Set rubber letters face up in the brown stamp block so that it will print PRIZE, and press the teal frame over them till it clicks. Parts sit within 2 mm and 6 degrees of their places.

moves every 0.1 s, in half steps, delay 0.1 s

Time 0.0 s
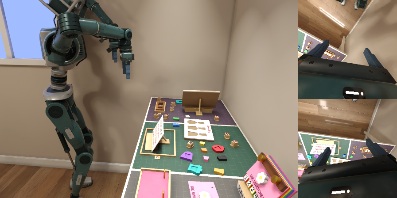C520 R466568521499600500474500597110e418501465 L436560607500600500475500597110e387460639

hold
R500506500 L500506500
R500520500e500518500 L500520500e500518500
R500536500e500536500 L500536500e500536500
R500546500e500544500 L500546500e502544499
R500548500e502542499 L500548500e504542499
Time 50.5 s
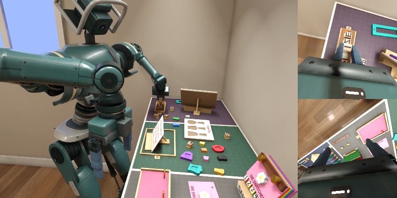C520 R475582353499600500545500589110e401516343 L520624582508578562599500488024e472542594

L500512500
L500510500
L500510500
L500512500e504508501
L500512500
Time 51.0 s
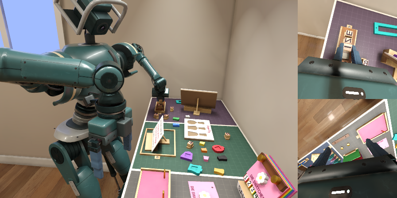C520 R475582353499600500545500589110e401515343 L520627582507578562599500488024e474542594

L500510500
L500510500
L500510500
L500510500
L500510500e514494498
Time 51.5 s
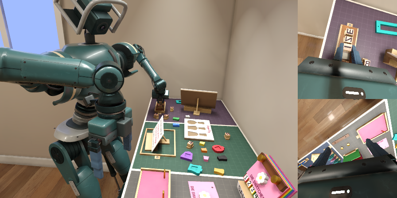C520 R475582353499600500545500589110e401515343 L520630582507578562599500488024e476543594

L500514500e522496495
L501512502e518494496
L500506500
hold
hold
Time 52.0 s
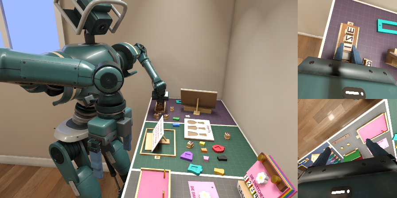C520 R474582353499600500545500589110e401516343 L520632582507578563599500488024e479542593

L500504500498500501510
L500502500
hold
L500494500500500500507
L500478500
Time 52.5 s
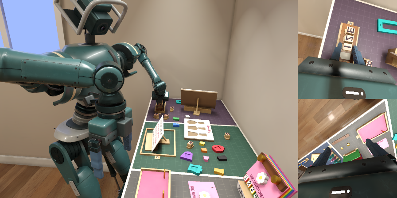C520 R475582353499600500545500589110e401516343 L520632582507578562599500488038e479542593

L500466500
L500470500
L501480497
L505476488500504500500
L510466472497508499500
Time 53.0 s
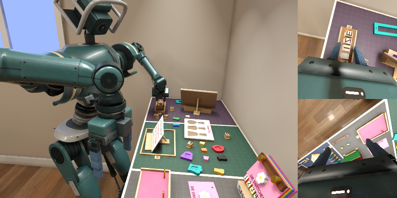C520 R475582353499600500545500589110e401516343 L520625581507578562599501487041e474540594

L524468436492520501500
L540478401489532504500
L551492385489540506500
L559502382487542504500
L565504382487542506500
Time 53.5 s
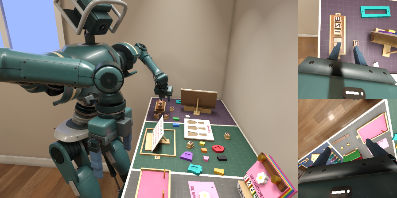C520 R475582353499600500545500589110e401516343 L529619558521583552592501461041e489543591

L570504385487542506500
L578504389488542508500
L579504393488542508500
L580504397489540510500e580504447
L583504400490540509500e574498443
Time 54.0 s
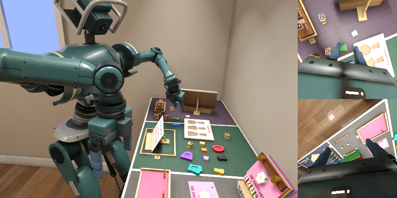C520 R475582353499600500545500589110e401516343 L549620527531590531570501428041e514547577

L589502404490542509500e565496441
L590504406491542511500
L590502408494542513500
L591504412494542513500
L594506413494542513500
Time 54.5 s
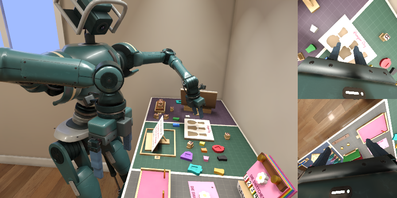C520 R475582353499600500545500589110e401516343 L573620501530595512536501407041e531547559

L593510418495542512500e547504416
L589518425497540511500e543508406
L584528433499536511500
L559540456501526508500
L531544479499514504500
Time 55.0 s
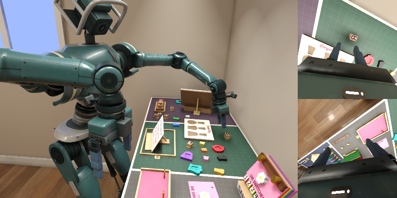C520 R475582353499600500545500589110e401516343 L597624479521598500500500400041e542551534

L511530494498506501500
L503512501
hold
hold
hold
hold
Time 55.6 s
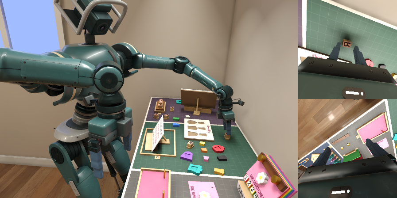C520 R475582353499600500545500589110e401516343 L600629477520598499495500400041e542553532

L504510501502502499500
L507520502
L505526503500502500500
L503526501500502500472
L502520499
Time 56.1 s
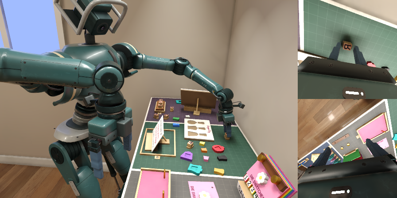C520 R475582353499600500545500589110e401516343 L601634477520598499494500400035e542556530

L500510500
L500504500
hold
hold
L500488500
L498470501
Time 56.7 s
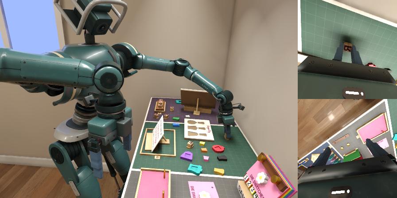C520 R474582353499600500545500589110e401516343 L601635477520598499494501400024e542556530

L490450507498504501500
L478440516499510503500
L448442535501522502500
L418452553500536500500
L402466567498542501500
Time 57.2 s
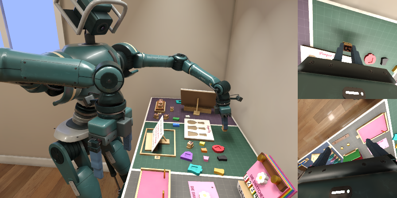C520 R475582353499600500545500589110e401516343 L592621483520598497481500402024e537548548

L397480571499544503500
L397492573501546504500
L399498577501546504500
L398500583501546502500
L399500585501548502500
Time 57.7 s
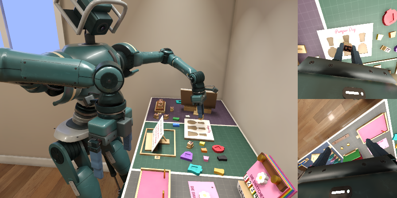C520 R475582353499600500545500589110e401516343 L565617504517598489442500419024e516546576

L404500587501548502500
L407500591501546502500
Re500498500 L410500594501546502500e364494554
L414500599501546502500e358496541
L420500603499546504500e361494526
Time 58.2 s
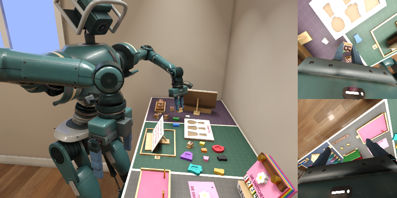C520 R475582353499600500545500589110e401515343 L539617529511598483412501452024e480544593

L425500608501546504500
L435500613501546502500
L445500616501546502500e409482491
L459506616501544502500e438492490
L472516610501542502500e462502493
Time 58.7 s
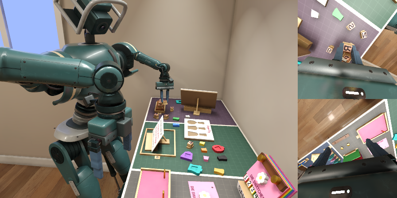C520 R474582353499600500545500589110e401515343 L522618559502598480400500492024e452540593

L483526579501530502500
L495528544502518499500
L500522519502508499500
L502514506
hold
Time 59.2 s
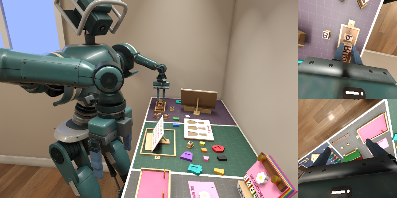C520 R475582353499600500545500589110e401516344 L519624574498598480401500511024e451541593

hold
hold
L499502498
L499506498
L500510500500502500500
L500512500
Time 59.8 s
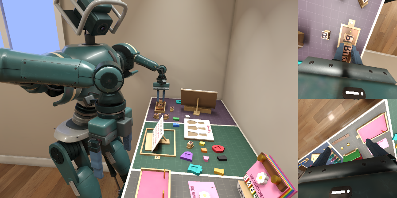C520 R475582353499600500545500589110e401516344 L520626574498598480401500512024e452542593

L498512501
L498512501
L500512500
L500510500
L500510500
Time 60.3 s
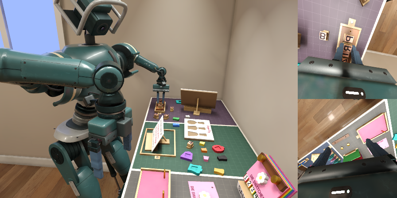C520 R475582353499600500545500589110e401516344 L519629574498598480401500512024e453542593

L500510500
L500510500
L500510500
L500510500
L500510500
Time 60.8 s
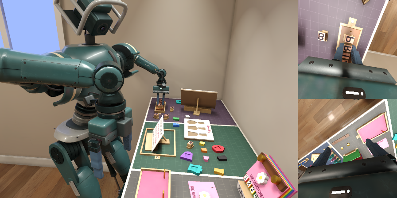C520 R475582353499600500545500589110e401516344 L520632574498598480401500512024e454543593

hold
hold
L498504501500500500510
L498502501500500500509
hold
L500496500500500500536
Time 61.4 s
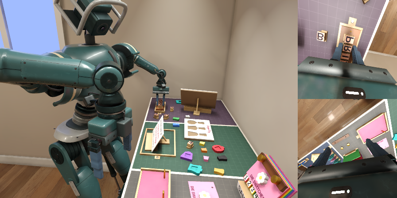C520 R475582353499600500545500589110e401516344 L519632574498598480401501512033e454543593

L502478499e491500499
L502458499e484494497
Re498496501 L509446503502494499500e487490498
L518444511503484501500e491490499
L542448526504464501500e513492502
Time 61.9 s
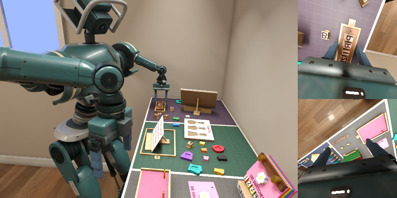C520 R474582353499600500545500589110e401515344 L521623575499598481400501509067e451541593

L563460541506446500500e529498505
L573474546508436499500e544502507
L579486548509430501500e559502506
L577496551509430503500e564500505
L575500551509430503500e568504501
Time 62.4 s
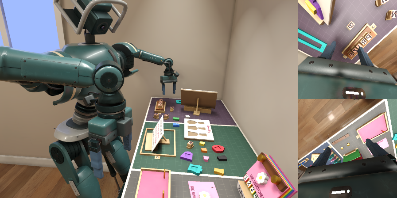C520 R474582353499600500545500589110e401515344 L539615586505599488411499455069e465541594

L578500553509430503500e573506498
L575504551508430504500
L575514550508430504500
L573526550506432506500
L570538549504434507500
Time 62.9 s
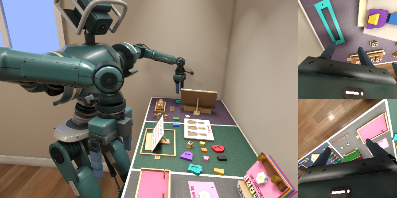C520 R475582353499600500545500589110e401515344 L560616600504600497458499409069e488543591

L565548544504440505500
L544556532505458503500
L523556520504476501500
L509536510502490499500
hold
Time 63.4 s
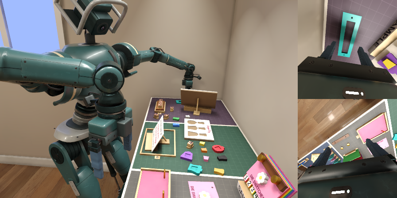C520 R475582353499600500545500589110e401515344 L573630608500600500498500400069e508548582

hold
hold
hold
hold
L498502501
hold
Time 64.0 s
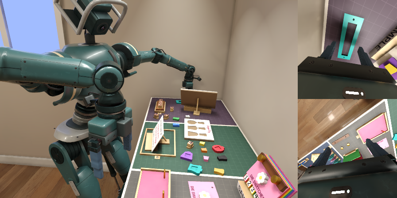C520 R475582353499600500545500589110e401515344 L573630608500600500498500400069e508548582

hold
hold
L499514498
L501530497
L501538497
L500538500500500500474
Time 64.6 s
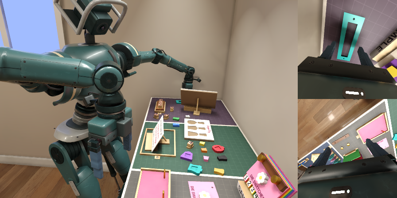C520 R474582353499600500545500589110e401515344 L573635608500600500498500400069e510549580

L500528500
L502514499
hold
hold
L502488499
